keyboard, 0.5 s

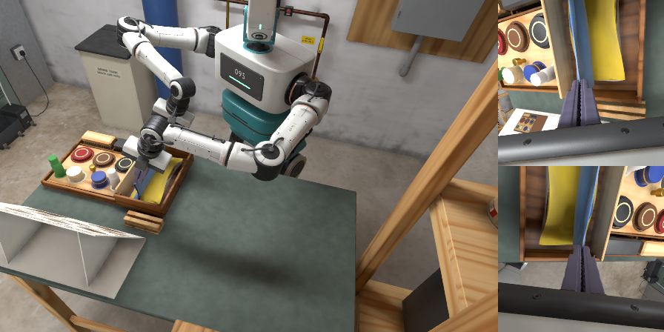R -256 792 847, -36 93 7, -91 -36 19, 3. L -300 789 664, -36 92 13, 90 38 -20, 2. Base. Camera 898, 5 73 69, 100 -7 0

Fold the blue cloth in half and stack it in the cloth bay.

R> d20 f20 s4 j1 L> d20 f20 s4 j1
